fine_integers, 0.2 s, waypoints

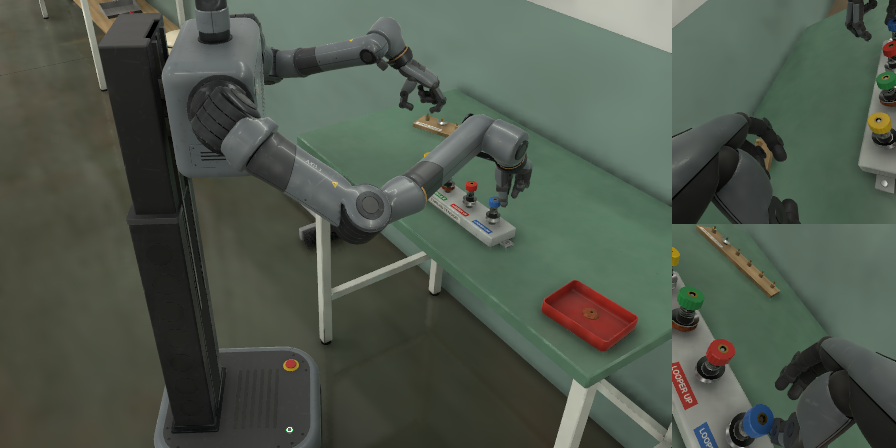R 670 -34 93, 2 0 -100, 56 83 1, 31, tips 14 28 122, 26 75 125, 6 75 125, -13 40 66. L 521 302 148, 1 0 -100, -98 19 -1, 25, tips 17 -18 108, 27 -75 109, 6 -44 74, -13 -40 66. Base. Camera 246 -1312 946, 2 81 -58, 100 -4 -1
67016,-3356,9326,9098,29903,54,3051,1361,2822,12207,2609,7515,12511,560,7530,12499,-1308,3995,6641,52121,30165,14843,-19992,24168,-151,2502,1670,-1770,10806,2651,-7479,10950,560,-4366,7447,-1309,-3995,6618,0,0,0

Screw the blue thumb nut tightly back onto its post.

65520,-3383,9204,9112,29936,25,4181,1661,1622,12407,2622,7586,12507,560,7536,12495,-1331,4020,6600,52130,30271,14821,-19991,24169,-159,2506,1679,-1776,10806,2586,-7490,10943,560,-4375,7421,-1331,-3994,6588,-3,0,-3
